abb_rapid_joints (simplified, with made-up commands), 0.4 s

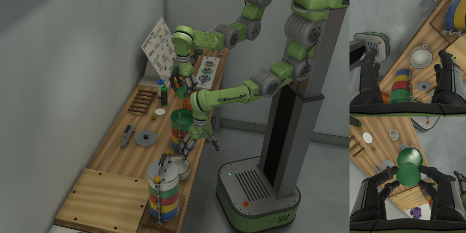R joints -31 22 62 32 111 158 19, 533 69 327, 0 -1 -100, -54 84 -1, 41, tips 19 -27 146, 18 31 146, -18 31 146, -18 -27 146. L joints 15 -3 71 34 135 127 -55, 535 318 190, 0 0 -100, 100 9 0, 126, tips 18 74 147, 18 -74 147, -18 -74 147, -18 74 147. Torso joints 839. Base. Camera 904 1300 1224, -20 -75 -63, -96 27 -1
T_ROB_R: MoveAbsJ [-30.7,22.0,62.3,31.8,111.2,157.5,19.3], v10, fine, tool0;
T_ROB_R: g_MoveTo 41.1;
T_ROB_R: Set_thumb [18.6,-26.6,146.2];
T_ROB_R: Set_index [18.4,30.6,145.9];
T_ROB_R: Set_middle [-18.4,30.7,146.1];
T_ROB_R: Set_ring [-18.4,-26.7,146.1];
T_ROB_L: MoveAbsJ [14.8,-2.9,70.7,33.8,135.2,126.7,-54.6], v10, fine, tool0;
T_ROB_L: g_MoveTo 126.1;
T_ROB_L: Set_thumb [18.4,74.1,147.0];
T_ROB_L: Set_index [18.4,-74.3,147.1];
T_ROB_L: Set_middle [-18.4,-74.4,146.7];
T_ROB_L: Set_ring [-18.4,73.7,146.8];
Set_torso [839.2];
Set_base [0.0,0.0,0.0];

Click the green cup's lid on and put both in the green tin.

T_ROB_R: MoveAbsJ [-31.8,21.5,44.6,46.3,120.2,147.1,32.0], v200, fine, tool0;
T_ROB_R: g_MoveTo 26.0;
T_ROB_R: Set_thumb [18.2,-19.6,144.0];
T_ROB_R: Set_index [18.4,21.1,143.8];
T_ROB_R: Set_middle [-18.4,21.1,144.0];
T_ROB_R: Set_ring [-18.4,-17.2,143.8];
T_ROB_L: MoveAbsJ [14.8,-3.0,70.8,33.8,135.2,126.8,-54.6], v10, fine, tool0;
T_ROB_L: Set_thumb [18.4,74.0,147.0];
T_ROB_L: Set_index [18.4,-73.8,147.3];
T_ROB_L: Set_middle [-18.4,-74.3,146.8];
T_ROB_L: Set_ring [-18.4,73.6,146.9];
